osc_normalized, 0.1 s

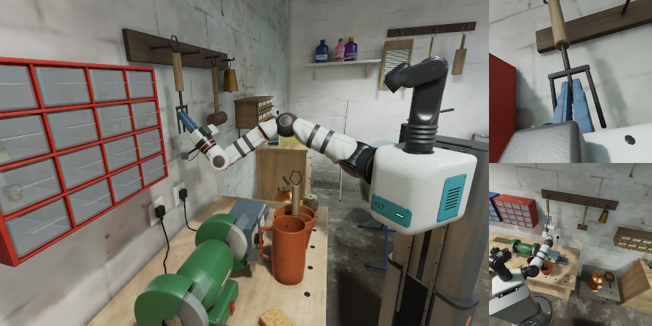R 562 -495 513, 49 -46 74, -69 -72 0, 6. Camera 688 414 612, -35 -89 -30, -93 37 -4

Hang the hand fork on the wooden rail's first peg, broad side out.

[0.038, -0.033, 0.001, 0.000, 0.000, 0.000, 1.00]
